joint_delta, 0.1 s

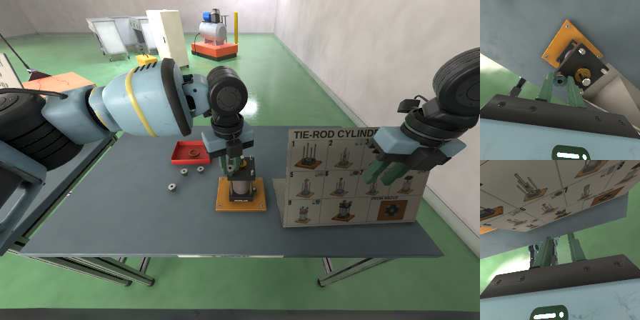R joints 123 65 -80 120 101 -102 -119, 417 -309 220, 1 1 -100, -9 -100 -1, 30. L joints 122 17 -88 93 96 -94 -79, 489 29 177, 0 0 -100, 43 -91 0, 25. Torso joints 415. Base. Head 0 45. Camera 191 1 504, 71 0 -71, 0 -100 0

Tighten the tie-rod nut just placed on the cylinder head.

R500500500500500500500500 L491498513500491490207493 B500500500
